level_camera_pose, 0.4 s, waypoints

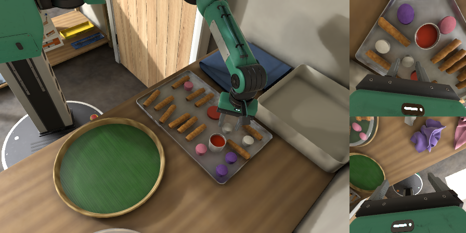R -444 423 164, 0 100 0, -92 0 -38, 110. L 223 656 477, -1 100 0, -97 -1 24, 45. Base. Camera 1475, 5 79 61, 100 -6 0
R389606291500600500408500462110 L556664369499600500403499524045 B500500500

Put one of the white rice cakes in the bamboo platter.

L556668369499600499403499525041
